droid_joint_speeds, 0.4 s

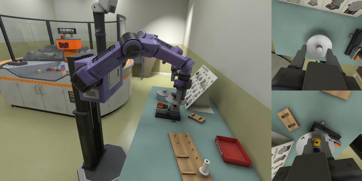R joints 132 -5 34 70 -1 -80 110, 565 -23 153, 0 0 -100, -77 -64 0, 23. L joints 149 34 25 96 -20 -83 49, 520 282 181, 0 0 -100, -1 -100 0, 56. Torso joints 725. Base. Camera 466 -782 507, -22 89 -40, 97 24 2

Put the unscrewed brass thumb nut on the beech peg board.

[-0.03, 0.04, 0.07, -0.01, -0.08, -0.03, -0.25, 0.99, 0.00, 0.00, 0.00, 0.00, 0.00, 0.00, 0.00, 0.40, 0.000, 0.000, 0.000, 0.000]
